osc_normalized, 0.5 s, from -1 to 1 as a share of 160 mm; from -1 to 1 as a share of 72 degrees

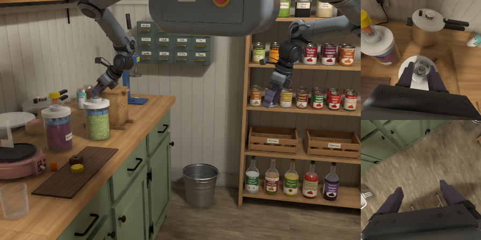R 466 -28 243, -2 29 -96, 100 0 -2, 94. L 323 741 216, -14 69 -71, 98 20 0, 38. Base. Camera -988 -455 657, 82 47 -31, 50 -87 -1

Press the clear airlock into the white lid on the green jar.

[0.000, 0.000, 0.000, 0.000, 0.000, 0.000, -1.00, -0.005, -0.015, -0.057, -0.009, 0.002, -0.005, 0.45, 0.000, 0.000, 0.000]
